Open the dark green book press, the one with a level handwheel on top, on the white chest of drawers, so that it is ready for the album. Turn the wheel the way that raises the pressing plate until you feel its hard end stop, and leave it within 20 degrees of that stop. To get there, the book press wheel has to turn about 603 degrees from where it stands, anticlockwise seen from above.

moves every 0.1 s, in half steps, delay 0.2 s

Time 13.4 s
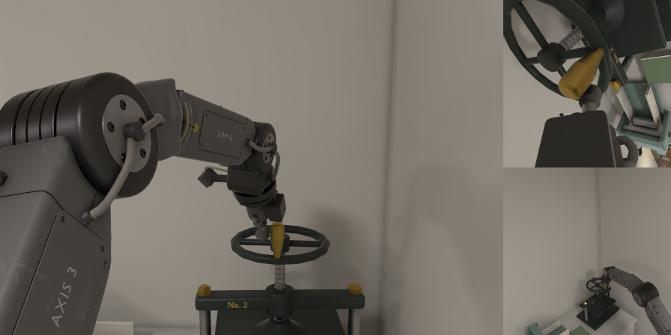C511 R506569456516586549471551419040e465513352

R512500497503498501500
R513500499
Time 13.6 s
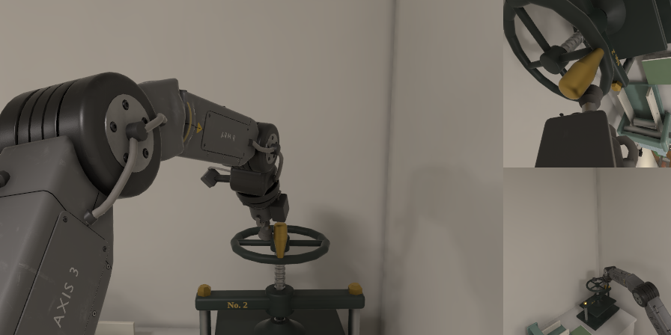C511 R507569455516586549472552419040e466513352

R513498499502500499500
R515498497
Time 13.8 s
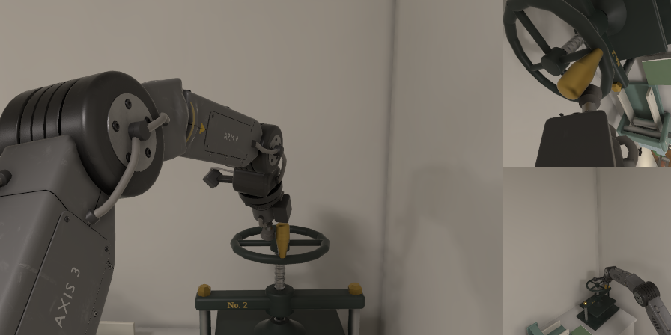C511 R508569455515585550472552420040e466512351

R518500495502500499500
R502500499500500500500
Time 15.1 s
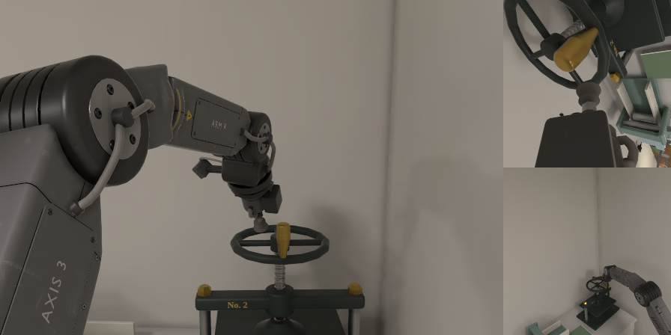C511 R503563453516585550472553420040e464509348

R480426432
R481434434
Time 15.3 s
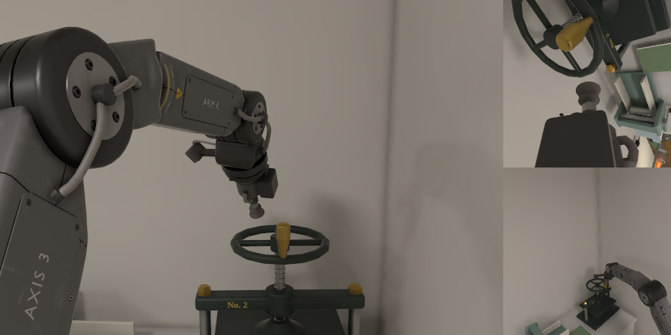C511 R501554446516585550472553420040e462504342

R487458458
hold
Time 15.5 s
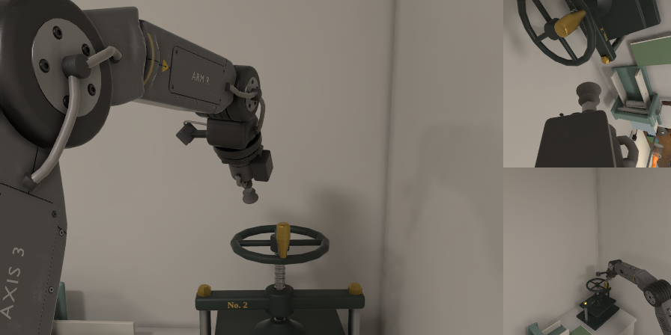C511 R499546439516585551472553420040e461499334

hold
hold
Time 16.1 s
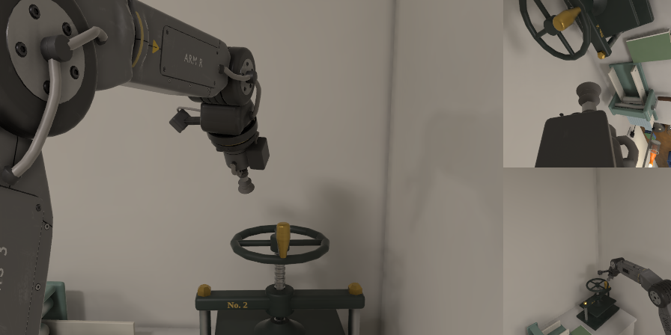C511 R498543435516585550472552420040e460496329

hold
hold
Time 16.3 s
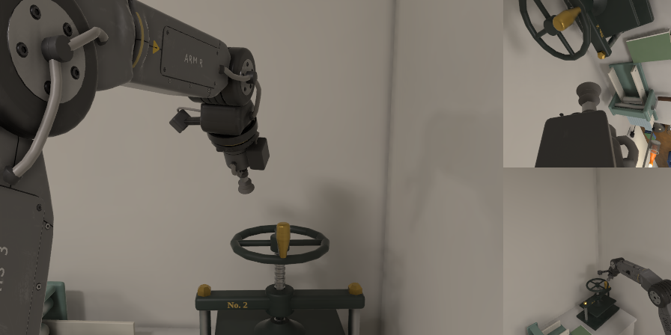C511 R498543435516585550472552420040e460497329

hold
hold
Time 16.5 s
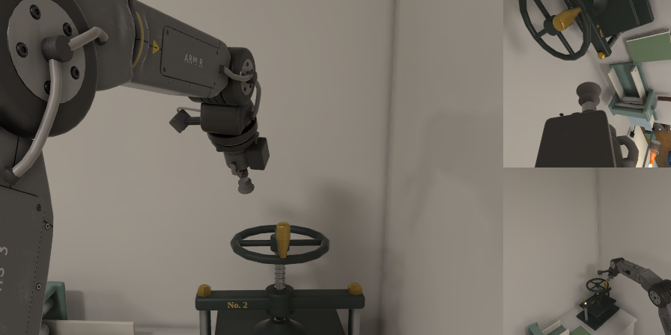C511 R498543435516585550472552420040e460497329

hold
hold
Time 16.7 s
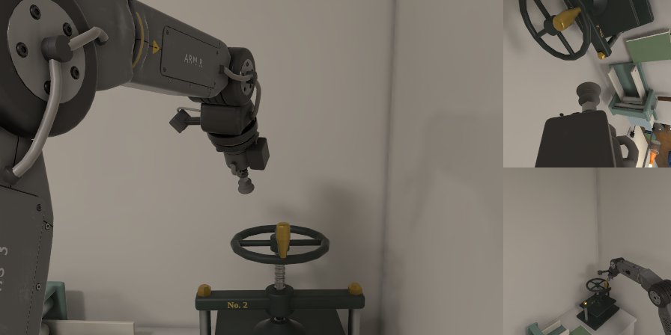C511 R498543435516585550472552420040e460497329

hold
hold
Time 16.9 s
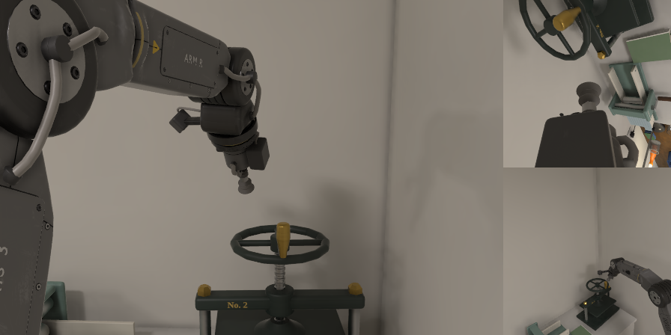C511 R498543435516585550472552420040e460497329

done
